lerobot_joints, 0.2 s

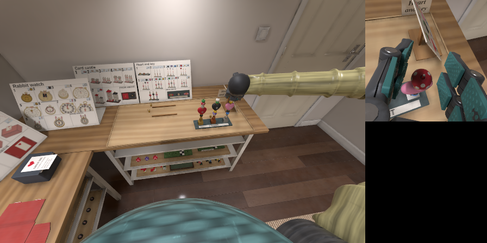R joints 128 62 49 127 51 77 101, 729 -374 225, 66 -35 -67, -49 -87 -3, 44. Torso joints 575. Base. Head -7 45. Camera 131 -11 651, 70 -9 -71, -12 -99 0
{"j1.pos": 128.4, "j2.pos": 61.8, "j3.pos": 49.1, "j4.pos": 126.9, "j5.pos": 50.9, "j6.pos": 76.7, "j7.pos": 100.5, "grip.pos": 39, "t1.pos": 575.0, "forward.pos": 0.0, "left.pos": 0.0, "turn_left.pos": 0.0, "pan.pos": -7.0, "tilt.pos": 45.0}

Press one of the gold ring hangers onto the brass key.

{"j1.pos": 128.8, "j2.pos": 61.9, "j3.pos": 49.2, "j4.pos": 127.5, "j5.pos": 51.2, "j6.pos": 77.3, "j7.pos": 100.6, "grip.pos": 39, "t1.pos": 575.1, "forward.pos": 0.0, "left.pos": 0.1, "turn_left.pos": 0.0, "pan.pos": -7.1, "tilt.pos": 45.0}
